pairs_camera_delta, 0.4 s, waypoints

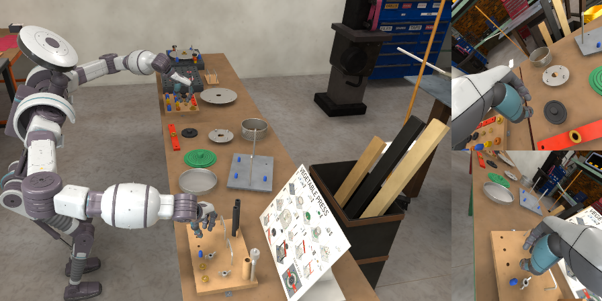R -86 303 1402, 4 82 57, 49 -51 71, 24, tips 21 36 153, 30 80 154, 6 81 154. L -243 -299 2137, -2 84 54, -95 15 -27, 16, tips 21 -40 153, 30 -76 154, 6 -77 154. Base. Camera 1107, 3 -84 -54

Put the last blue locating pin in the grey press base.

R: position x=-14 y=+55 z=-23 rotation rx=+0.2 ry=-6.2 rz=-2.9 grip=+1 thumb thumb_x=+1 thumb_y=+0 thumb_z=+0 index index_x=+0 index_y=+0 index_z=+0 middle middle_x=+0 middle_y=+0 middle_z=+0 | L: position x=+0 y=+0 z=+0 rotation rx=+0.0 ry=+0.0 rz=+0.0 grip=-1 thumb thumb_x=+0 thumb_y=+0 thumb_z=+0 index index_x=+0 index_y=+0 index_z=+0 middle middle_x=+0 middle_y=+0 middle_z=+0 | base forward=+0 left=+0 turn_left=+0.0
